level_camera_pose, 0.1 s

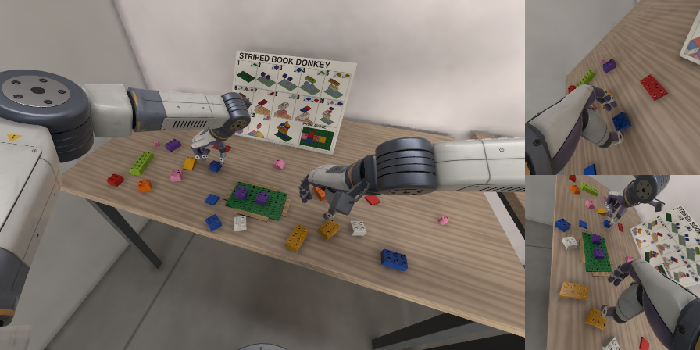R 128 401 292, 0 100 0, -58 0 81, 48, tips 15 15 124, 24 78 125, 7 78 125, -10 40 65, -21 39 59. L -161 450 515, 0 100 0, 92 0 -40, 48, tips 15 -15 124, 24 -78 125, 7 -78 125, -10 -40 66, -21 -39 59. Base. Head -2 46. Camera 1242, 0 71 70, 100 0 0
R532600323500600500442500581048t500500500i500500500m500500500r500500500l500500500 L460612379500600500592500460048t500500500i500500500m500500500r500500500l500500500 B500500500 E500500

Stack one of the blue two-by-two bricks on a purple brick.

Rr500500499 Lm500499500
